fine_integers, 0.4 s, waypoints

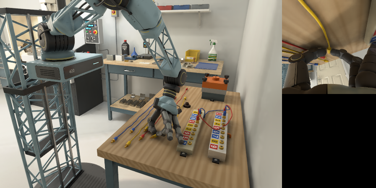R 590 -58 891, -16 -53 -83, 76 -60 24, 10, tips 0 -20 158, 30 125 157, 0 14 160, -30 124 157. Base. Camera 775 -762 1350, -32 88 -35, 94 34 0
58963,-5787,89110,24199,10740,-5205,1042,0,-1970,15790,3034,12472,15702,0,1402,16043,-3034,12430,15667,0,0,0

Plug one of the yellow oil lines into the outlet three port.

59175,-6153,88656,24058,10559,-5048,0,0,-1690,15767,3034,12426,15670,0,1043,15958,-3034,12436,15660,85,0,-3
